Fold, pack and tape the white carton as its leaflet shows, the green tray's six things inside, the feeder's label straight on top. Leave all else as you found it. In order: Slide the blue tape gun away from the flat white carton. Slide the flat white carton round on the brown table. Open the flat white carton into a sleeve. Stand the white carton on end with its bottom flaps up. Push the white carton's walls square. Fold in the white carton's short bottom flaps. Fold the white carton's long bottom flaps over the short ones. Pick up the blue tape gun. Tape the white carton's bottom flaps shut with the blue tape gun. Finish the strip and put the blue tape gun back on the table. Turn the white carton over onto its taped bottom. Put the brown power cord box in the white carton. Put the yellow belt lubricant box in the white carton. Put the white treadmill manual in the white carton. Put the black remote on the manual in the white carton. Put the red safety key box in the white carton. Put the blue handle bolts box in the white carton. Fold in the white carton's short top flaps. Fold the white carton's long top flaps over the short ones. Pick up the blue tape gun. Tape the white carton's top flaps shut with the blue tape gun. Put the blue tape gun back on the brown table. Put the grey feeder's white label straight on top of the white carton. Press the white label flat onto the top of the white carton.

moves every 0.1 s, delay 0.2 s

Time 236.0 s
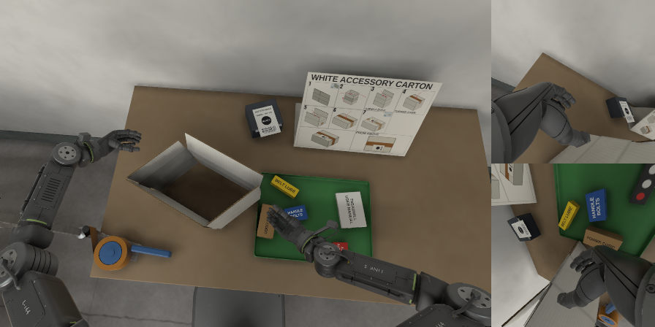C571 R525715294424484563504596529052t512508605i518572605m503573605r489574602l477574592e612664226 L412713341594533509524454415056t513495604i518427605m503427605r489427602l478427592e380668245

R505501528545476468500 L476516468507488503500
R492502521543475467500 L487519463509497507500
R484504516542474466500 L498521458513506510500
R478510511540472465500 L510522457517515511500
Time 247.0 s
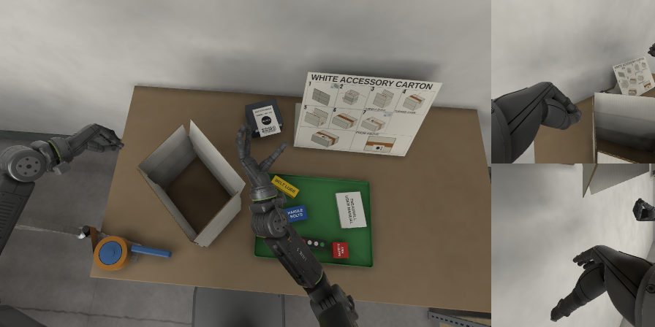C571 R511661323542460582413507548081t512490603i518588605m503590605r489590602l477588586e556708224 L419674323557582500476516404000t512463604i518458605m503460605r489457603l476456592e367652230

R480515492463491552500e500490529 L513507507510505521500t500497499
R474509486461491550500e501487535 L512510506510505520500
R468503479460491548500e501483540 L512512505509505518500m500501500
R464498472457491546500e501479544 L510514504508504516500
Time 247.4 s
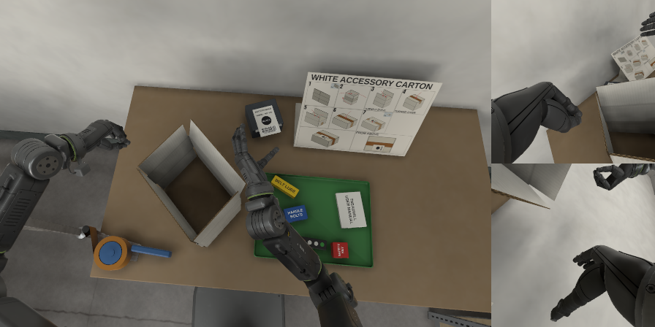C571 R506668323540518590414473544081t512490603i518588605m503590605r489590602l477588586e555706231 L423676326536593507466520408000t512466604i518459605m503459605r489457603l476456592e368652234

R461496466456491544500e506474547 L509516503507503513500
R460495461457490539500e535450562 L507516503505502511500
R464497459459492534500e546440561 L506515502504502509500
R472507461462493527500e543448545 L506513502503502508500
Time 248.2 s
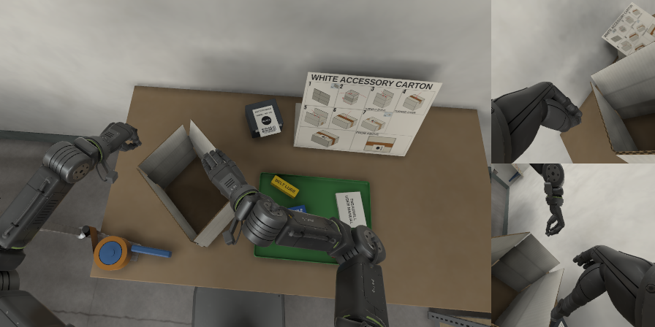C571 R482674302480589540437457565081t512490603i518588605m503590605r489590602l477588586e568685259 L426685329513598517455521413000t512466604i518459605m503459605r489457603l476456592e371656238

R499523496e508506489 L502506499501500502500
R500512498e504503494
L501500499
hold
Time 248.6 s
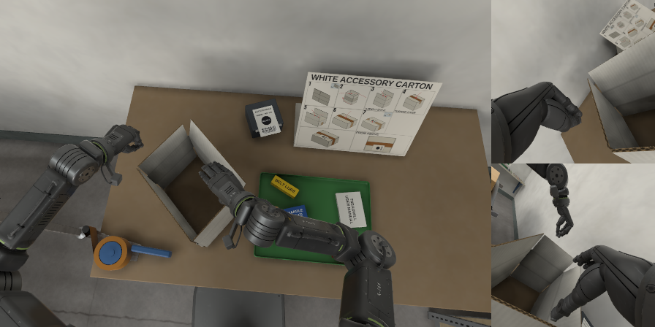C571 R480684298473591530439459568081t512490603i518588605m503590605r489590602l477588586e573685256 L426688329510598518454521414000t512466604i518459605m503459605r489457603l476456592e372657239

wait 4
R502499499
hold
L502499499
hold
hold
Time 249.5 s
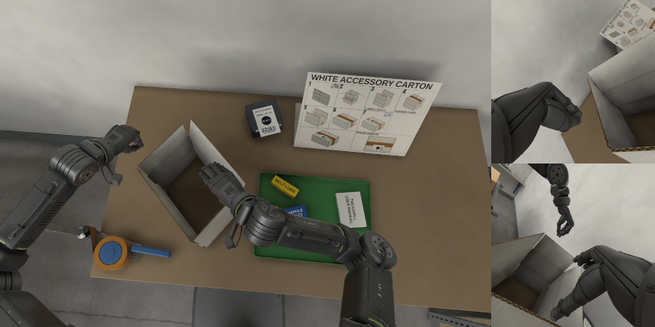C571 R480684298473591530439459568081t512490603i518588605m503590605r489590602l477588586e574686255 L426688330510598518454521414000t512466604i518459605m503459605r489457603l476456592e372657238

L501499499
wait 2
Rt500498499i500505498m500501499
Rt500491496i500512494m500507496r500504498l500502499
Rt498485491i500518489m500513492r500510495l499506496
Rt500482488i500518488m500515490r500517489l499511491
Rt500487490i500514489m500514489r500517488l499512489
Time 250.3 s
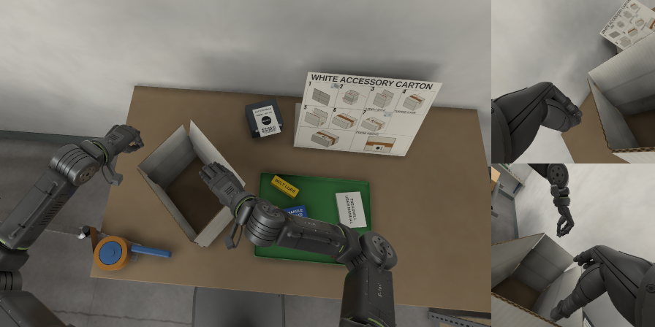C571 R480684298473591530439459568081t513488602i518591604m503591604r489590602l477588586e574686255 L426688330510598518454521414000t512466604i518459605m503459605r489457603l476456592e372657239

Rt501493494i500510491m500510492l498512488
Rt501497496i500506493r500506495
Ri500502497
R501500499l499503496 L501500499
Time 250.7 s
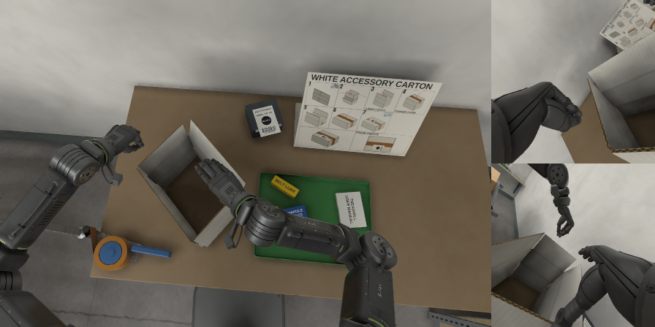C571 R480684298473591530439459568081t512470591i517608593m503608592r489609590l476599577e574686255 L426688330510598518454521414000t512466604i518459605m503459605r489457603l476456592e372657239

R501505498500501500500 L500504501500501500500
R500511496500502500500 L500510503500503500500
R499520495500504500500 L501520504500504500500
R497528496500504500500 L502528504500504500500
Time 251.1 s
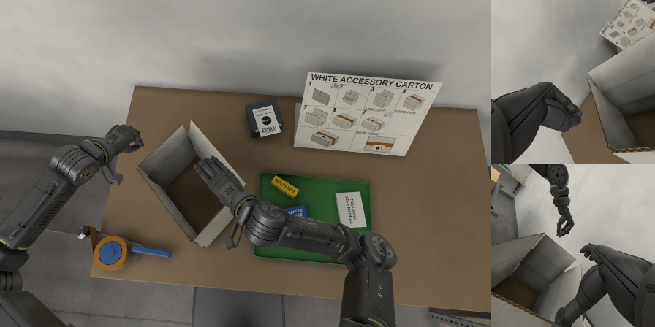C571 R480685298473591530439459568081t513469589i517610590m503611591r489611588l474605571e574686255 L426688330510598518454521414000t512466604i518458605m503459605r489457603l476456592e372657239

R493530502 L506530498499503501500
R489527509500502500500 L511527490498502501500
R484521517 L518520481496501503500
R480516523 L523515475494500504500
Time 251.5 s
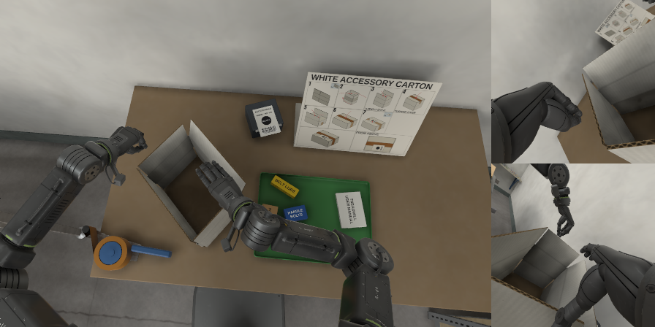C571 R479692298474591531441460570081t513469589i517610590m503611591r489611588l474605571e573690251 L427696331510598517451520415000t512466604i518458605m503459605r489457603l476456592e373660239

R478516527498500499500 L525513473492500505500
R477518528496500497500 L524514472490500506500t502483493i499509496m501504498
R479523526491500493500 L522516475488500507500t505469482i498517491m501508495
R481527524487500490500t499500501 L519516478488500507500t507462473i497522487m501511493
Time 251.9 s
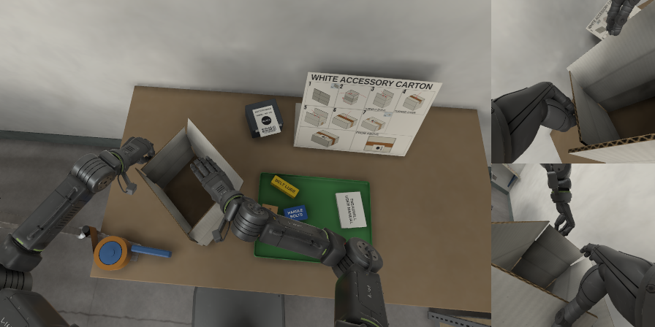C571 R473698304475592530442461571081t513469588i517610590m503611591r489611588l474605571e567691253 L432702325507599512449514415000t512465604i518458605m503459605r489457603l476456592e374662239

R484531520481500488500 L514511483490501506500t507467477i497519489m501510494
R487533516478500489500e472481526 L508503487492501504500t508468476i498519488m502511493
R491531510478499492500t500501501e480479524 L502488490494501503500m501512493
R495528506480499496500t502501500e487484517 L498474492t506473482i499515492m501510495
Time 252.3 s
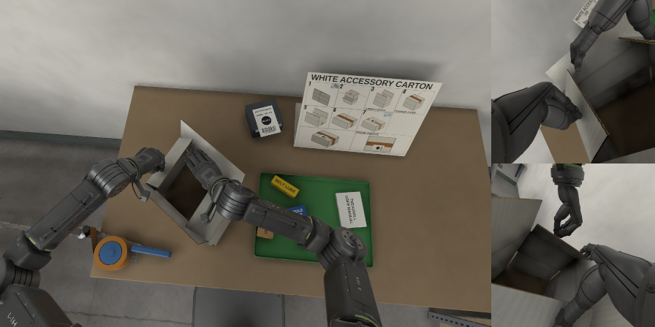C571 R467708312486598515438480576081t511468589i517610590m503611591r489611588l474605570e555687262 L438706317499600500449499414000t511458601i517463604m503458605r489457603l476456592e376664242

R499525503484500500500t502501500e493493508 L495460492t504480488i500511495m501508496
R501522501489500503500t502501500i500497502 L494453491t503488493i501506498m500505498
R501518501493501504500 L494457492t502497497i502502499m501503499
R501514500 L495466493t501504500i503498501m500501500
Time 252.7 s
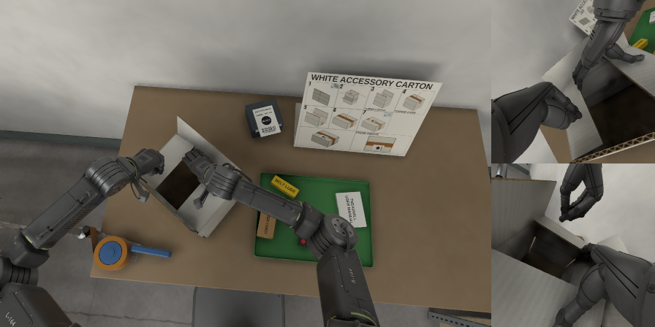C571 R465715314491599496437497577081t512469588i517611589m503611591r489611588l474605570e552683266 L438700315497600496448495414000t510458601i517461604m502458605r489457603l476456592e375662242

R501511499498501502500m500501500 L497478496i500497501
R501511499t500501502 L499488498
Ri499501500 Lt499502500
R501508500500500501500m500502500
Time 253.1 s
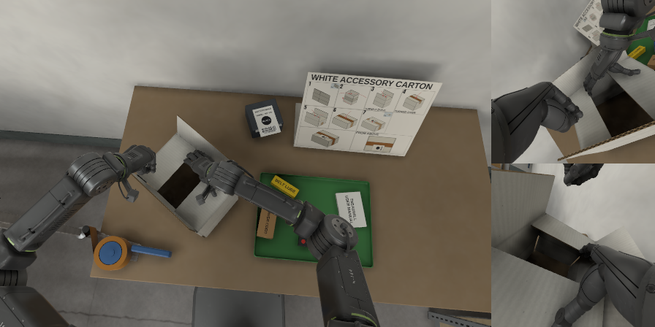C571 R465718314487599490437500577081t514468588i518609590m503610591r489611588l474605570e552683266 L436689312497600496448495414000t511461601i519461605m502459605r489457603l476456592e373657242

Rt499501502 Li501498501
Rm500503498
Rt498501501i498503498m500504498
hold
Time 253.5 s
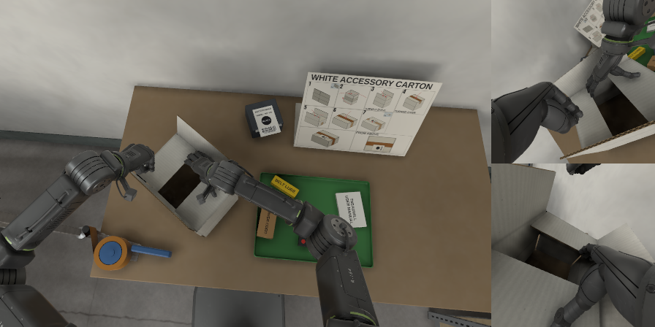C571 R465719314487598488437501577081t514469589i519608591m504609592r489611588l474605570e552684265 L436688312497600495448495415000t511462601i520460605m502459605r489457603l476456592e373656242

Rt497501501m500504498
Rt497501501
Ri500501499m499505497 L500500500m501500500
Rt497501501 Li499500500
Rt496501501
Ri500499500m499506497 L501500500i499501500m500501500
R501503499
Ri501499501
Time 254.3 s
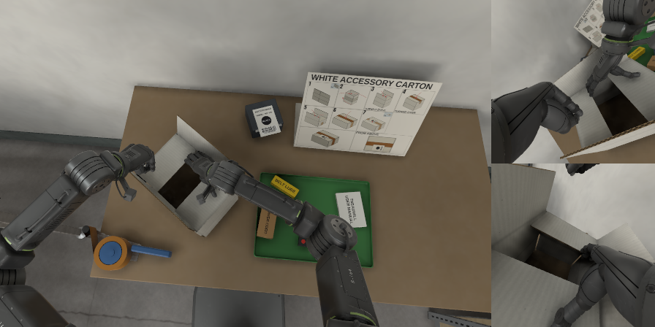C571 R465719314487598488437501578081t513469589i517611589m503609592r489611588l474605570e552684265 L436688312497600495448495415000t511462601i520458606m503459605r489457603l476456592e373656242

Rm499506496
Rm499507496 L500499495
L496499487500501500500t499500500
Rt496501500i500499500 L491498473500504500500
L484497457500507500500
Rm500508495 L481499448500508500500
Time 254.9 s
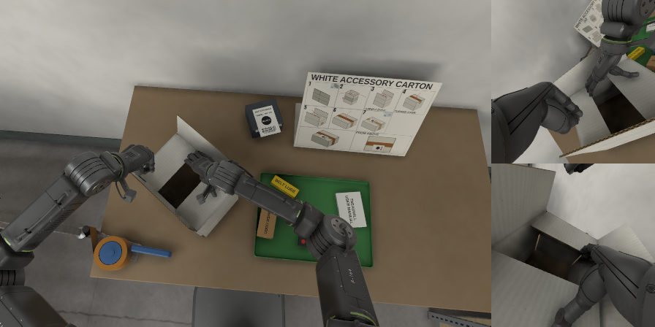C571 R465719314487598488437501578081t513469589i518611589m503609591r489611588l474605570e552684265 L435688311497600495448495415000t511463601i520459605m503459605r489457603l476456592e373656241

L482507448500508500500
Rt497501501 L490514462499507500500
Rm501508495 L501520483
Rm501508496 L513520504
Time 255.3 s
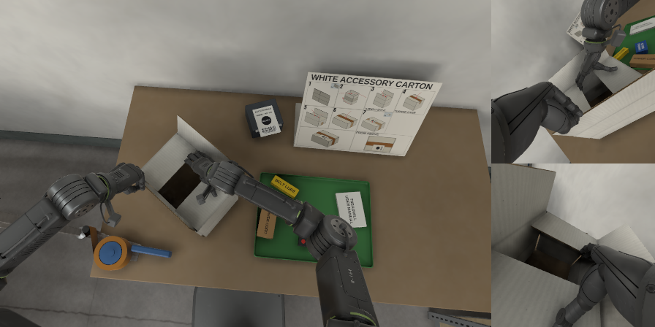C571 R465719314487598488437501578081t512469588i517610589m503610591r489611588l474605570e552684265 L430688297497600497442495419000t511463601i520459605m503459605r489457603l476456592e365648227

Rm501508496 L523517521500501500500e513527528
Rt498501502i500500501 L528515529502501499500
L530517532505501496500
Rt499501502 L527524530510502492500t499499500
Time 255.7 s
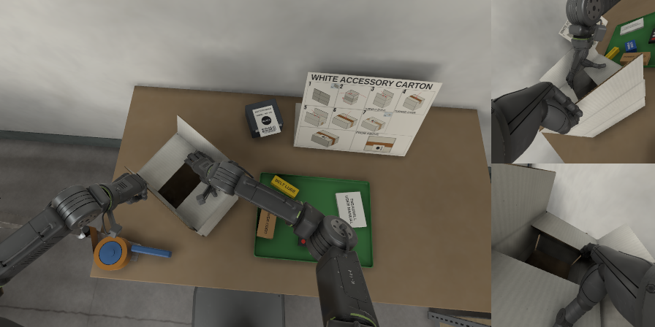C571 R465719314487598489437501578081t512469588i518610589m503610591r489611588l474605570e552684265 L432694295497600496439495421000t511463601i520459605m503459605r489457603l476456592e365650227

Rt500500501 L522532527515503487500
Rt501500500m502508496 L515539522521504483500t499499500
Ri501499501 L508543516525505479500
Rt500500499m502507496 L502542510525504479500
